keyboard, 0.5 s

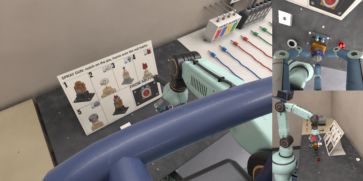R 154 623 353, 1 100 0, 95 -1 30, 44, tips 0 -30 132, 26 15 132, -26 15 133. Camera 772, 2 82 57, 100 -2 0

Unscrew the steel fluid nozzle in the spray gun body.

> x10 thumb 0 6 0 index -4 -3 0 middle 5 -4 0
